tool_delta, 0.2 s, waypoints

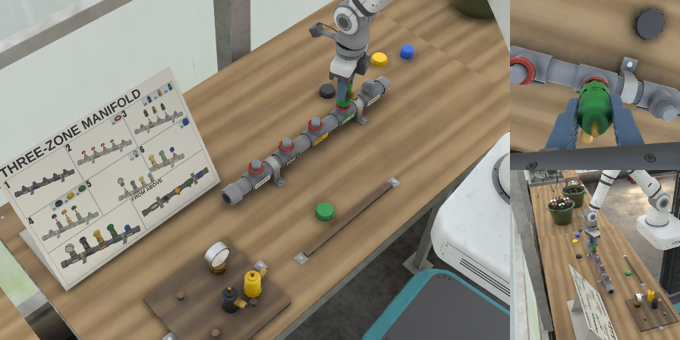R 209 1109 1102, 1 100 -1, 46 0 89, 31. Base. Camera 1228, 0 79 61, 100 0 0

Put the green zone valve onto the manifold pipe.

R500500506500500500489 B500500500
